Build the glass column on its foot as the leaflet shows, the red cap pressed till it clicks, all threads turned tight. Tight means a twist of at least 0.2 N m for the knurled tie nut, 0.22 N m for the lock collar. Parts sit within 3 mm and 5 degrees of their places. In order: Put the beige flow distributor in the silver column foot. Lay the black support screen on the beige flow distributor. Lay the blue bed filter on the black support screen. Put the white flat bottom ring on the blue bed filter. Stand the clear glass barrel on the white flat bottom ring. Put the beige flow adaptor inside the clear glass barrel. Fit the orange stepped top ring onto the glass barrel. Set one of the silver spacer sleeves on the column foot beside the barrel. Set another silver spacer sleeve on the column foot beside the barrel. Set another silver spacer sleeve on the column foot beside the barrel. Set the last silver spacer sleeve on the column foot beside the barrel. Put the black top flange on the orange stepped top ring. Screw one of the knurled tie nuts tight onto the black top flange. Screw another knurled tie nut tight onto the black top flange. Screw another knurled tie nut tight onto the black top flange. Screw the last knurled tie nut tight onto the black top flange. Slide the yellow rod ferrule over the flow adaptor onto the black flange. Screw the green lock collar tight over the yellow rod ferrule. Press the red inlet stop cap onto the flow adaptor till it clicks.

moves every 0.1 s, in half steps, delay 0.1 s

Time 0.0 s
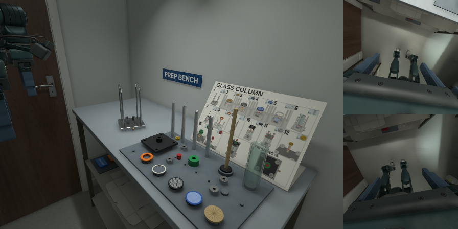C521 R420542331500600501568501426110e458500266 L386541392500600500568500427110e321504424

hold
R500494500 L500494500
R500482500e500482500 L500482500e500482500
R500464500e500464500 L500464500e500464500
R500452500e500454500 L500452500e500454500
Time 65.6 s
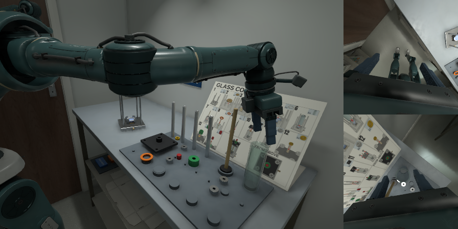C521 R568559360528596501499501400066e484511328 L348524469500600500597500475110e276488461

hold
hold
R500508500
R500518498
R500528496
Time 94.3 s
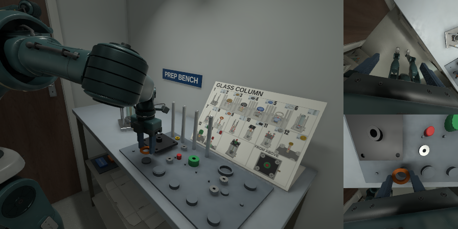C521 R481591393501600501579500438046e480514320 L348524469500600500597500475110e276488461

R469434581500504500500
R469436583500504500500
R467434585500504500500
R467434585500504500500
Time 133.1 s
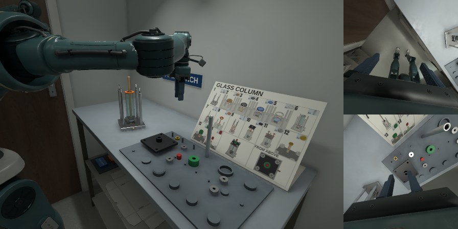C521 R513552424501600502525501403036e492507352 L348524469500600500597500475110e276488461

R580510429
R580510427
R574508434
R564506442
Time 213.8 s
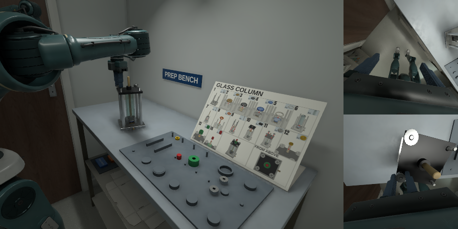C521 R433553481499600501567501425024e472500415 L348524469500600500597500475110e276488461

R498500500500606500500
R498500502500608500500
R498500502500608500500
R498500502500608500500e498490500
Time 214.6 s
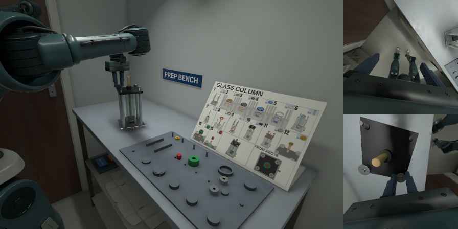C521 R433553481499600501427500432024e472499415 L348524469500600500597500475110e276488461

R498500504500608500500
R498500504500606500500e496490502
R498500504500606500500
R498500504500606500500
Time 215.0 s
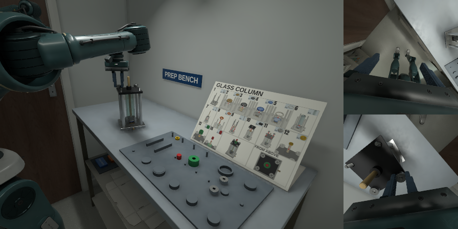C521 R433553480500600501400500503024e471498415 L348524469500600500597500475110e276488461

R500498504500608500500
R500498504500608500500
R500498504500608500500
R500498504500606500500e498486498
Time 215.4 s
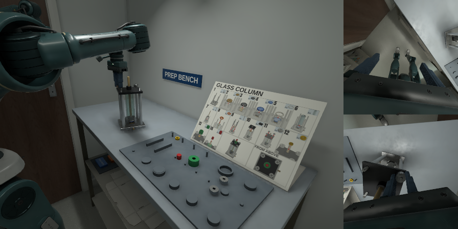C521 R433553481499600500431499573024e471497415 L348524469500600500597500475110e276488461

R500498504500606500500
R500498502500608500500
R500498502500608500500
R502498502500608500500
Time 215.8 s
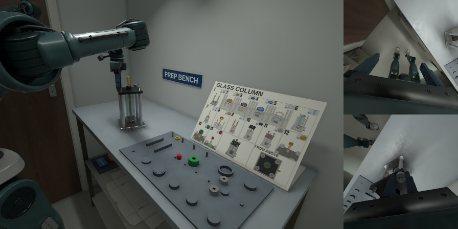C521 R433553481499600501502499600024e471495415 L348524469500600500597500475110e276488461

R502498502500608500500
R500498502500592500500
R500498500500550500500
R500498500500516500500
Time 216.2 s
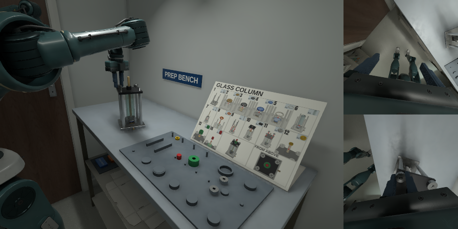C521 R433554481499600501565500576024e471493414 L348524469500600500597500475110e276488461

hold
hold
R500498500500500500511
hold
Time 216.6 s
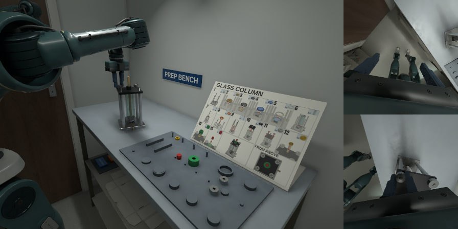C521 R433554481499600501567500574024e471493414 L348524469500600500597500475110e276488461

hold
hold
R500502500498482500500
R500502500500440500500
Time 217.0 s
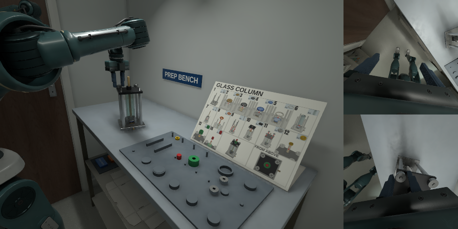C521 R433553481499600501566500575035e471493414 L348524469500600500597500475110e276488461

R500500500500402500500e500502500
R502500500500386500500
R500500500500386500500
R500500500500384500500
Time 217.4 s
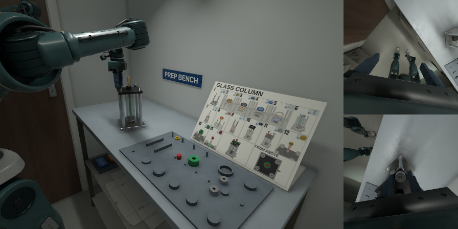C521 R433553481499600501504499600035e470494415 L348524469500600500597500475110e276489461

R500500500502384500500
R500500500502384500500
R500500500500386500500
R500500500500386500500e498502504
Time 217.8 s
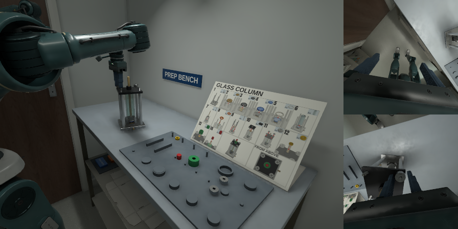C521 R433553481499600501428499569035e471496415 L348524469500600500597500475110e276488461

R500500500500384500500
R500500500500384500500
R500500500500386500500
R500500500500386500500
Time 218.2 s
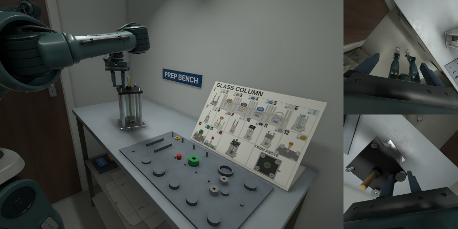C521 R433553481499600500400500493035e471497415 L348524469500600500597500475110e276488461

R500500500500384500500
R500500500500384500500e502498496
R500500500500386500500
R500500500500386500500
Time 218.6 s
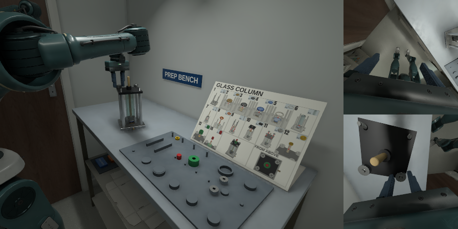C521 R433553481500600501438500421035e471499415 L348524469500600500597500475110e276488461

R500500500500384502500
R500500500500384502500
R500500500500386500500
R500500500500384500500
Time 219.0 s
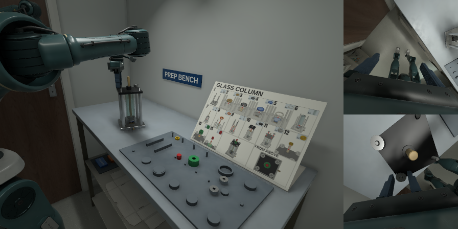C521 R433553481499600501517501401035e471500415 L348524469500600500597500475110e276488461

R500500500500384500500
R500500500500386500500e500500500
R500500500500386500500
R500500500500384500500
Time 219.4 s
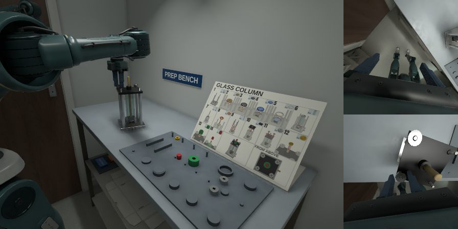C521 R433553481499600501585501447035e472501415 L348524469500600500597500475110e276488461

R500502500500402500500
R500500500500444500500
hold
hold
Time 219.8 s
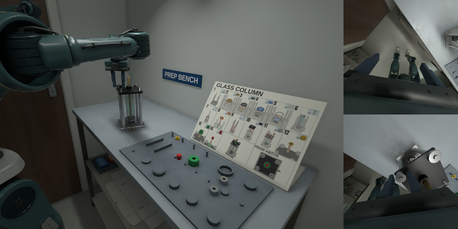C521 R433553481499600501600501500035e472502415 L348524469500600500597500475110e276488461

R500500500500500500465
hold
hold
hold
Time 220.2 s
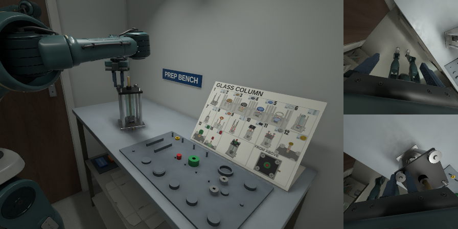C521 R433553481499600501600501500025e472502415 L348524469500600500597500475110e276488461

R500500500500518500500
R500500500500560500500
R500500500500596500500e500490498
R500500500500612500500
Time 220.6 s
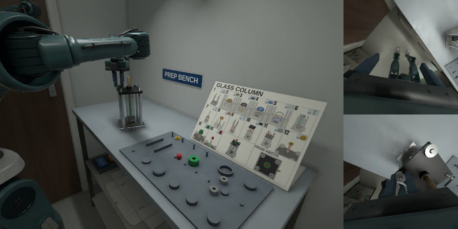C521 R433553481499600501596501472024e472502415 L348524469500600500597500475110e276488461

R498500500500614500500
R498500500500614500500
R498500502500614500500
R498500502500614500500
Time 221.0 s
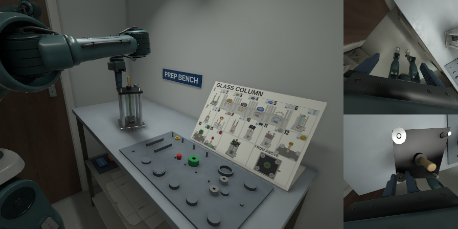C521 R433553481499600501545501411024e472500415 L348524469500600500597500475110e276489461

R498500502500614500500
R498500502500614500500e500490498
R498500502500614500500
R498498502500616500500
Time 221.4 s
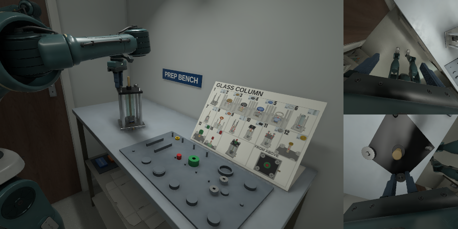C521 R433553481499600501465501406024e472500415 L348524469500600500597500475110e276488461

R498498502500614500500
R498498502500614500500
R498498502500614500500
R498498504500614500500e496490502
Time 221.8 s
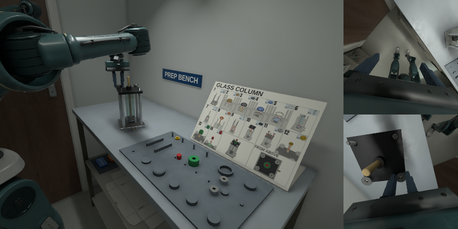C521 R433553481499600501407500463024e472499415 L348524469500600500597500475110e276488461

R498498504500612500500
R498498504500614500500
R500498504500614500500
R500498504500614500500e498486498
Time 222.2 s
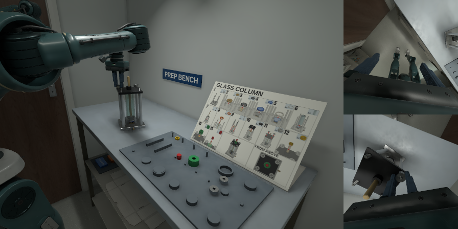C521 R433553481499600501410499543024e471497415 L348524469500600500597500475110e276488461

R500498504500614500500
R500498502500614500500
R500498502500604500500
R500498502500574500500
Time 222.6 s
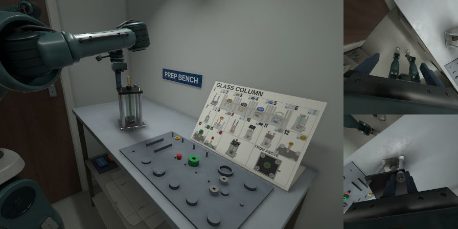C521 R433554481499600501470499595024e471495415 L348524469500600500597500475110e276488461

R500498502500546500500
R500498502500536500500
R500498502500530500500
R500498502500518500500
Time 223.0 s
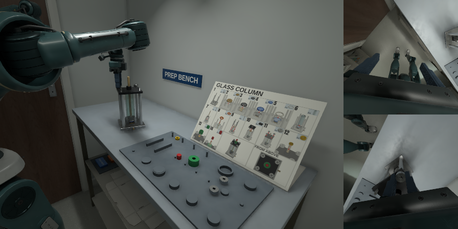C521 R433554481499600501504499600024e471495415 L348524469500600500597500475110e276488461

hold
hold
R500498502500502500516
hold
